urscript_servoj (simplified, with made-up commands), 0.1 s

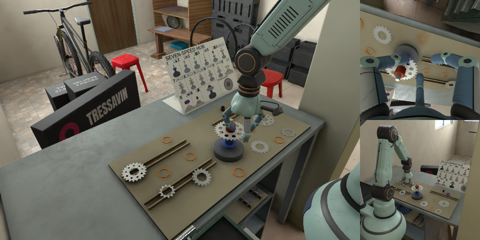R joints -8 11 131 -1 33 -66, 346 50 1001, 1 0 -100, 25 97 0, 48, tips 0 -32 135, 28 16 134, -28 16 134. Torso joints 319. Base. Camera -4 570 1490, 65 -50 -58, -63 -77 -4
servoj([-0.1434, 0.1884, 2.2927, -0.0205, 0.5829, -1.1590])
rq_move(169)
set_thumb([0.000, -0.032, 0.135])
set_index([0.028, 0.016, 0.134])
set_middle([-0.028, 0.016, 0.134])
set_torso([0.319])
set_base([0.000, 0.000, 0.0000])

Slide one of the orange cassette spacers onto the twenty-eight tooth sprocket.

servoj([-0.1656, 0.2610, 2.3485, -0.0352, 0.4547, -1.1379])
rq_move(168)
set_thumb([0.000, -0.033, 0.134])
set_index([0.027, 0.016, 0.133])
set_middle([-0.028, 0.015, 0.132])
